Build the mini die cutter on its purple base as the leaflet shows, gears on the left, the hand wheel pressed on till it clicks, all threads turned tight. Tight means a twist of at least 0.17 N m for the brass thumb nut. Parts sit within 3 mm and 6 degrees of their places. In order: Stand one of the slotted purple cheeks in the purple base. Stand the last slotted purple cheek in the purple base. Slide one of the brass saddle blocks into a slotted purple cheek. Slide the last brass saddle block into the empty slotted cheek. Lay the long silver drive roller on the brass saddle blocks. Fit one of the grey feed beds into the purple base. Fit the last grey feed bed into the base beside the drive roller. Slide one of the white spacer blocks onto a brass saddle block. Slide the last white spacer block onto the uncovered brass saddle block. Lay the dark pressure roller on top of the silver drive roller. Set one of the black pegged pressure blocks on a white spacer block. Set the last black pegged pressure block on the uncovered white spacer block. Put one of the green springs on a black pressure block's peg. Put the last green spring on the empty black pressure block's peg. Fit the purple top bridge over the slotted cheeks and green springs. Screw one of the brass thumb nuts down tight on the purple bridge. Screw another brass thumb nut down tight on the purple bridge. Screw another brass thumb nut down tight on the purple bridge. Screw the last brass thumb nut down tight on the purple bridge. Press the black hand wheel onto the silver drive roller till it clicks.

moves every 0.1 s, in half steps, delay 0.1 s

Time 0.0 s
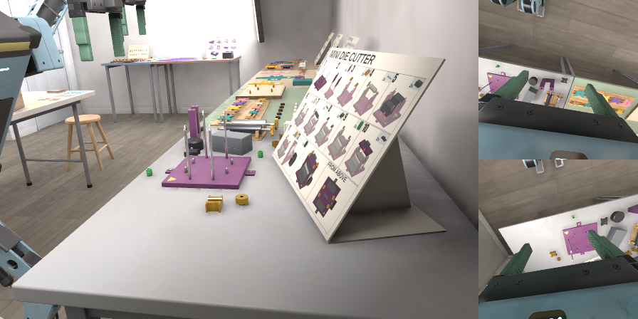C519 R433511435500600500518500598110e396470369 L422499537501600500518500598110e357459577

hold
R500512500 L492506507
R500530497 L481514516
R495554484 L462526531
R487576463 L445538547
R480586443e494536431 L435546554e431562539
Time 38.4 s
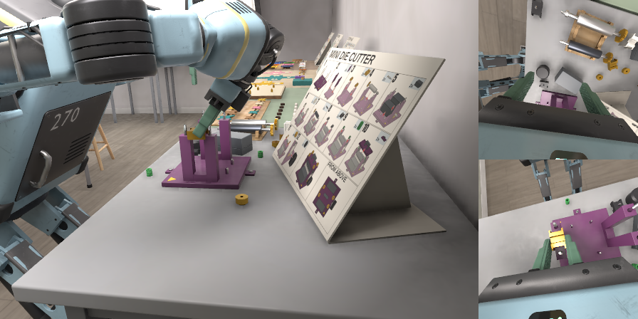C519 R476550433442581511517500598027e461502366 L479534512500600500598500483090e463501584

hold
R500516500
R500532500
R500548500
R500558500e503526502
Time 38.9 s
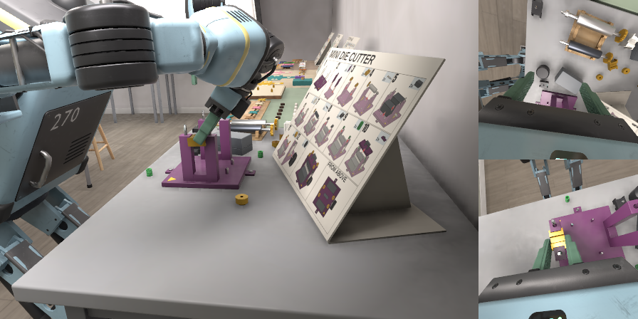C519 R476554433442581511517499598027e461504366 L479534512500600500598500483090e463501584

R500562500e502526501
R500556500e504526505
R500544500e502520504
R500530500
R500514500
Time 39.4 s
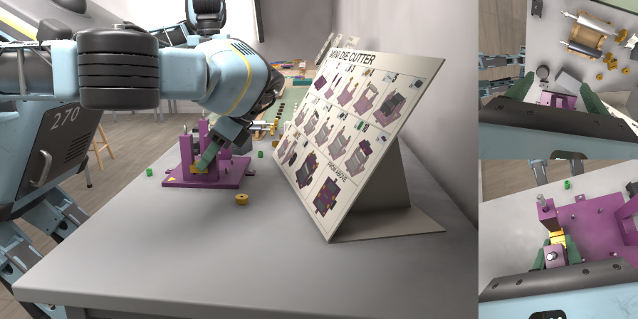C519 R476568433442580511517499598027e462511367 L479534512500600500598500483090e463501584

hold
hold
R500504500500500500510 L510504500503498500491
R500500500 L526508499506494499483
R500488500 L554508498508486499500
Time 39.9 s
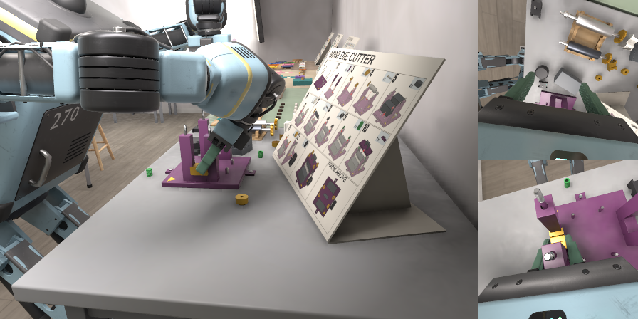C519 R476569433441580511517500598036e462512367 L480535512500600502599500484081e463501583

R500466500 L580504497514478498491e531484465
R500436500 L600512497518472499500e534458451
R501408498 L611524495521468498491e537456443
R501392498500500497500 L614546497523466499500e547482430
R499390494 L612566496522468501492e552508424
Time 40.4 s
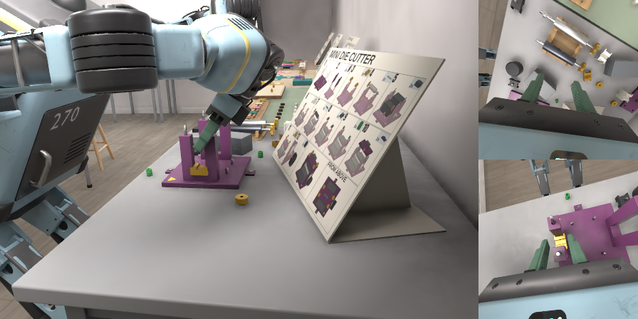C519 R476554433442581511517499598037e461505366 L504539511498599516600501507056e472495573

R488404476497500490500 L608580495520470503500
R479426455496500482500 L601580495519472502500
R465460427494500471500 L578582496514478501500
R458484406494500461500e422468397 L554580498510484500500
R452498397492500457500e405474392 L528564499506492499500
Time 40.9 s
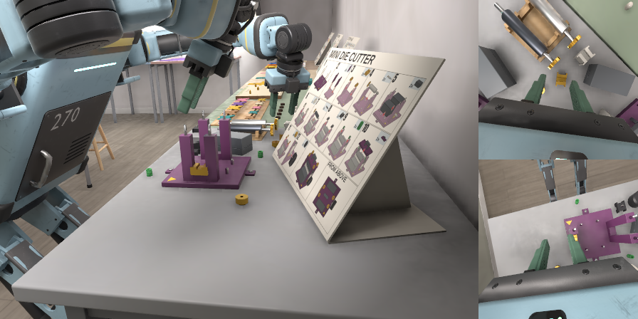C519 R471535421457590508517500598037e454492356 L529560510489595531595501532047e484502552

R450502396491500456500e395486397 L510544500
R452502400491500458500e392500407 L503524500
R458500409491500461500e394510421 L500508500
R470500433494500471500e418514446
R481500458496500482500e445512467
